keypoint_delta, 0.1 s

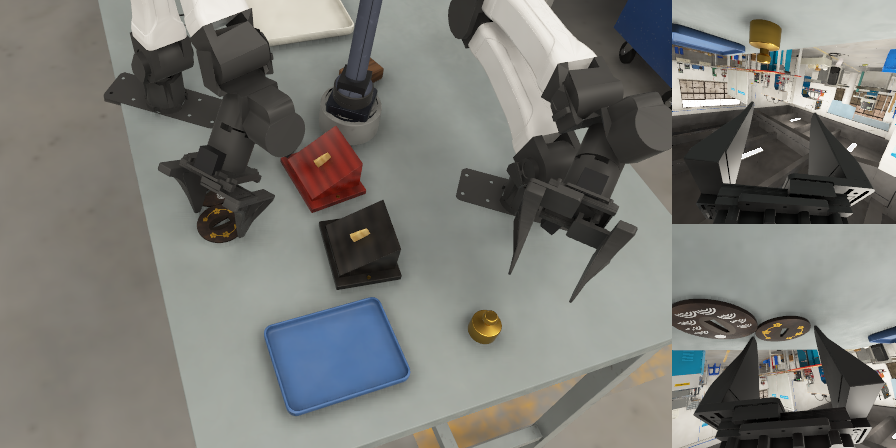R -103 710 521, -30 80 -52, 86 -1 -52, 75. L 310 623 389, -46 31 -83, 86 -6 -50, 75. Camera 1524, 7 80 59, 100 -9 0

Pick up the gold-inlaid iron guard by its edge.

R499500500515500491482501511 L500500500477502513523498487
